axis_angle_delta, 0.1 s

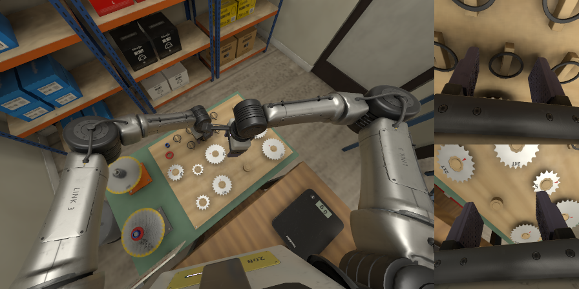R 390 -98 201, 2 17 -99, 100 -9 0, 68. L 525 -3 22, 0 0 -100, 41 -91 0, 64. Base. Camera 215 -11 687, 35 -7 -93, -19 -98 0

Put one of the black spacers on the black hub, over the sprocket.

right position: 0.0 0.0 0.0
left position: 0.0 0.0 0.0; gripper: 3.3
base: 0.0 0.0 0.0
